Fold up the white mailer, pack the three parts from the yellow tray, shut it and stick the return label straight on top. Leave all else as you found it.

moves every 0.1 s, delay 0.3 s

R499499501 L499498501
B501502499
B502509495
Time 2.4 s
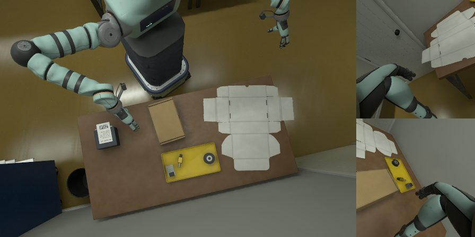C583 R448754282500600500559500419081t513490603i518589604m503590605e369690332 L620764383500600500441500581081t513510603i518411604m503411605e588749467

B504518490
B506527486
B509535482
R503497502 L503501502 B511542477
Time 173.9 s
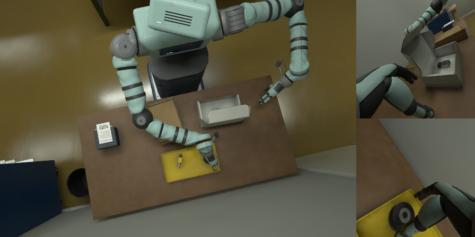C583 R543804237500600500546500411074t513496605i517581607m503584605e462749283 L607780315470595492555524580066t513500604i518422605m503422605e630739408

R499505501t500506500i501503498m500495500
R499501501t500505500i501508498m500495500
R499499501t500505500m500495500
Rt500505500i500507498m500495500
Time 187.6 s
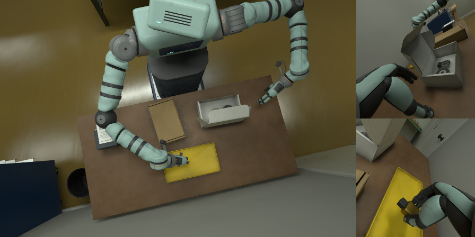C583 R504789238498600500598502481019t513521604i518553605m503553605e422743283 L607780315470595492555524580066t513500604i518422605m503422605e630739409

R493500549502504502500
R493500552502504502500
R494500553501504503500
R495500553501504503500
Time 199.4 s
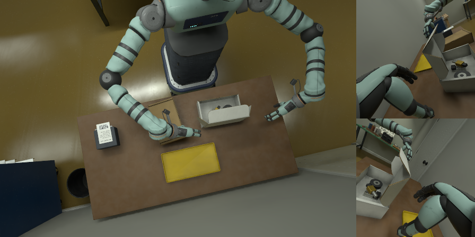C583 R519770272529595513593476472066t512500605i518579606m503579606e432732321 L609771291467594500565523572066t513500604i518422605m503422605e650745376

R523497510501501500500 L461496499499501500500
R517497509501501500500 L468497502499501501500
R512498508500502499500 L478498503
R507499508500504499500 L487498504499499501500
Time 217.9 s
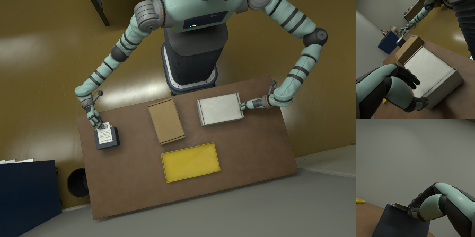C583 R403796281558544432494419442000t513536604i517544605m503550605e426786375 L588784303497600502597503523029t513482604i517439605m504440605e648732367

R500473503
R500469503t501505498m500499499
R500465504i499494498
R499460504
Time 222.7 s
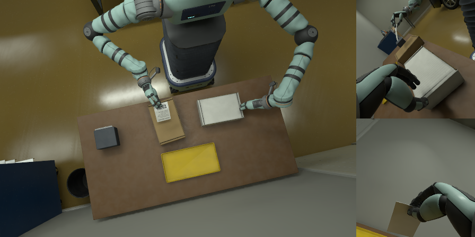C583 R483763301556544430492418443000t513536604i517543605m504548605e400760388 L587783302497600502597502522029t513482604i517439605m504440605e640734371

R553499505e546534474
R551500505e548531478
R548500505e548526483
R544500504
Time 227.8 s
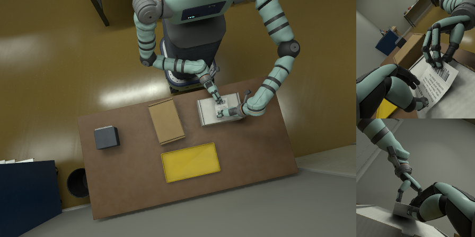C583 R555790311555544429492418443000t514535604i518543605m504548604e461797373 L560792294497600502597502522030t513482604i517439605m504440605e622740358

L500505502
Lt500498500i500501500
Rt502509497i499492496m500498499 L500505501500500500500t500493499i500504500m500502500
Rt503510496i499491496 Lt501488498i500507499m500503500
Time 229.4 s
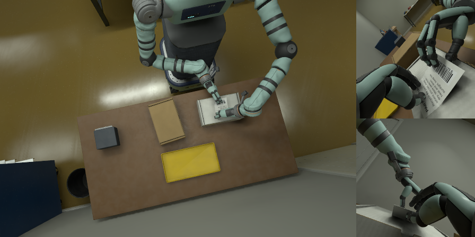C583 R555790311555544429492418443018t512524604i518553605m504557604e461797373 L558795294497600501597503522016t514472602i517444604m504442604e620741357

Rt504495500 Lt499508502
Rt504497501
Rt504499501
Rt504501501 Lm500498501
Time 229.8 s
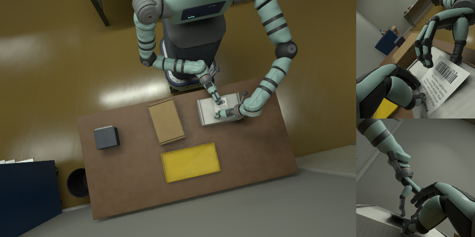C583 R555790311555544429492418443035t511513603i518560606m504561605e461797372 L558794294497600501597503522017t514473603i517444605m504442604e620741357

R500499501t503503501
Rt500506500
Rt498505500 Lt499508501
R499499501t498504500
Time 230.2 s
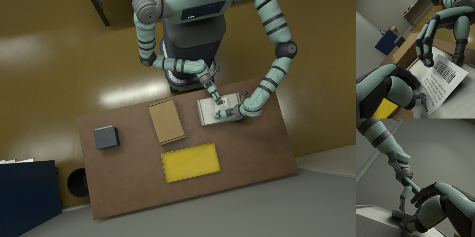C583 R555790311555544429492418443036t514512604i518560606m504561605e461797373 L558794294497600501597503522018t514473603i517443605m504441604e620741357

R499498503
R497498509500499500500
R495498514
R493497515500499500500
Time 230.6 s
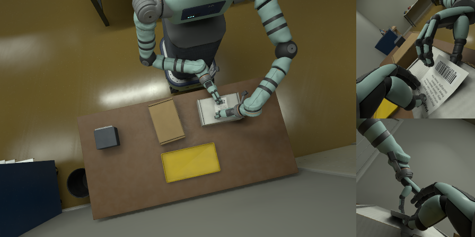C583 R555790312555544429492418443030t513517605i518560606m504561605e460797373 L558794294497600501597503522020t513475603i517443605m504441604e620741357

R492496514500498499500
R491497508500496499500
R489497502500495500500
R483496498500493500500 L501502502t499506502i500497500m500498501
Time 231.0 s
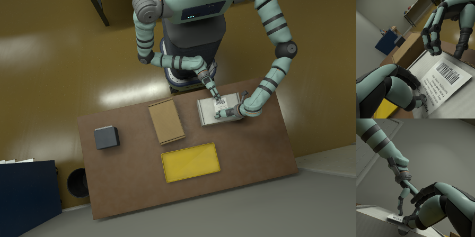C583 R552789318556544430493418443030t513518605i518560606m504561605e458798376 L558794294497600501597503522021t513476603i517443605m504441604e620741357

R476496495500492500500 L500499503t499508502i500495500m500496501
R471495492500491500500 L499494505t499508501i500495500m500496501
R470494492500491500500 L499490509t500508501
R471494492500491500500 L498492517
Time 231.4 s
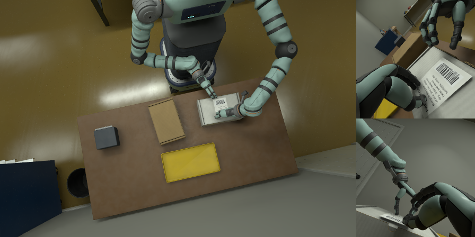C583 R546788318563544436498419442030t513518605i518560606m504561605e448795374 L558794294497600501597503522023t513476603i517441605m504441605e620741357

R474495492500491500500 L497498523t500502500
R477496489500490500500 L497504516
R478495485499490500500 L499508507
R479495481499490499500 L500507502
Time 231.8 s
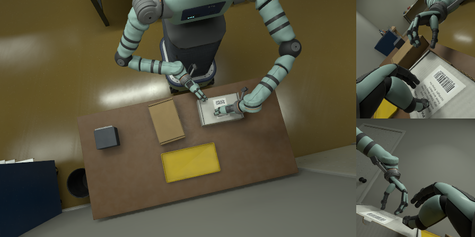C583 R533786314571544445506419442030t513518605i518560606m504561605e430785368 L558792299497600501597502522035t513485605i517437605m504437605e624739359

R481496480500490500500 L500504501t500502500i500498500m500497500
R482495478501490500500 L500502502
R484495478501490500500 L500499503
R491497487 L500493506m500497500
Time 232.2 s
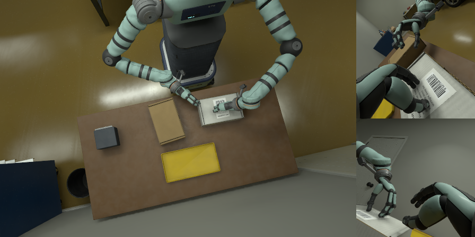C583 R524785308579544457515418444030t513518605i518560606m504561605e419772363 L557794302497600501597502522036t513485604i517437605m504437605e626740361

R497498497 L499487510t502502500m500498500
L498489518t501501500m499500500
L497497522m500501500
L497505516t500499500
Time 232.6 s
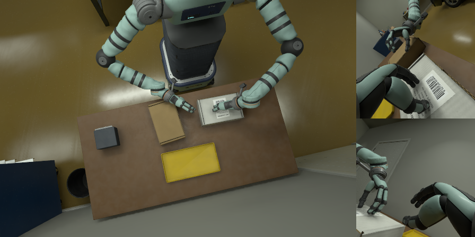C583 R518784300583545466521419445030t513518605i518560606m504561605e415763359 L557793303497600502597502522039t512487604i517435605m504434605e627740361

L499508507
R501499500 L500509502
L500507501
L500503502
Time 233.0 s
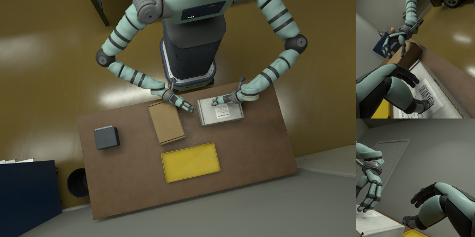C583 R518784301583544466521419445030t513518605i518560606m504561605e414763359 L555793310497600501597502522040t513487604i517435605m503434605e630739364

hold
hold
hold
hold
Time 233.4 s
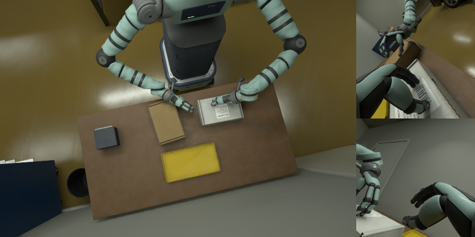C583 R518784301583544466521419445030t513518605i518560606m504561605e415763359 L555795311497600501597502522040t512487604i517435605m503435605e630740364

hold
R501498501 Lt501499501
R502498501
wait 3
R497498499t500495500i500506500m500505500 L502493501t501506500i500494500m500494500
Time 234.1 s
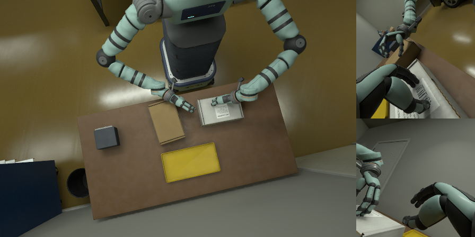C583 R519784301583544466521419445030t513518605i518560606m504561605e415763359 L555795310498600502597502522039t512487605i517435605m504435605e630740364

R494497497t500489500i500511500m500511500 L504483501t501513500i500488500m500489500
R492495497t500484500i500516500m500516500 L507478502t500516499i500485500m500485500e506486502
R492495499t500484500i500516500m500516500 L511479503t500511499
R492496499 L519482503m500494500
R492497498 L527485504t500502500
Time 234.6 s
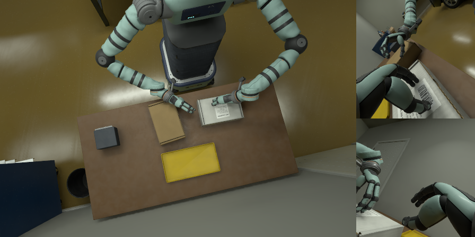C583 R517783300583544466521419445038t513514605i518565606m504565605e414762358 L556792310498600502597502522049t513491605i517430605m504430605e631738364

R493496497 L534487504
R493496497t500499500 L540488504
R493496497 L544490504
R493497498 L546492505
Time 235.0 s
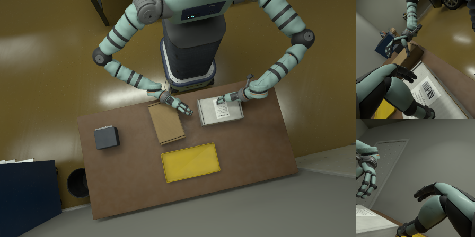C583 R513782298583544466521419445069t513499605i518580606m504580605e412758359 L564784311497600501597503522070t513502604i517419605m503419605e637733368

R493497498 L547493505
R493497498 L544496504
R496497499 L527498502
L509498501
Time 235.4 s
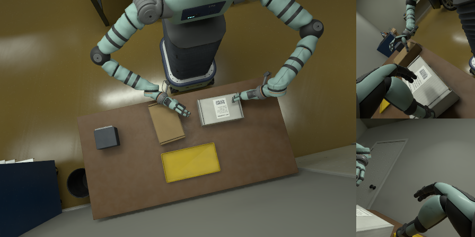C583 R510781297583544466521419445070t513498605i518581606m504581605e410755359 L583780313497600501597503522071t513502604i517419605m503419605e645731377

hold
hold
hold
hold
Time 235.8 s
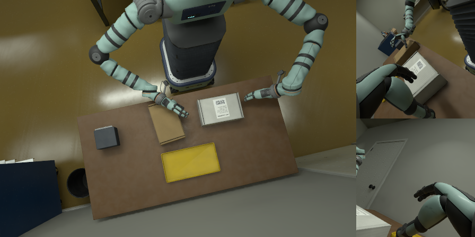C583 R508781296583545466521419445070t513498605i518581606m504581605e409754359 L596779314497600501597503522071t513502604i517419605m503419605e649730382

hold
hold
hold
hold
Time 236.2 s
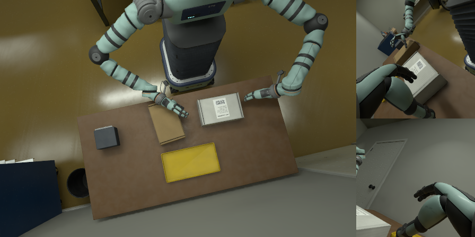C583 R508781296583544466521419445070t513498605i518581606m504581605e410754359 L595779314497600502597502522071t513502604i517419605m503419605e648730382

hold
hold
hold
hold
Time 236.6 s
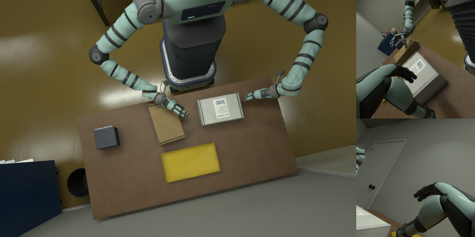C583 R508781296583544466521419445070t513498605i518581606m504581605e410754359 L595779314497600502597502522071t513502604i517419605m503419605e648730382

hold
hold
hold
hold
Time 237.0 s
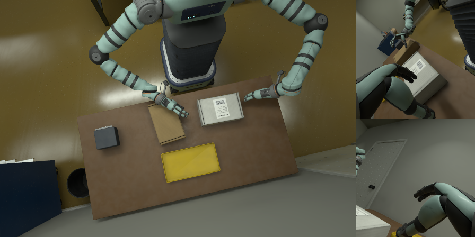C583 R508781296583544466521419445070t513498605i518581606m504581605e410754359 L595779314497600502597502522071t513502604i517419605m503419605e648730382

done
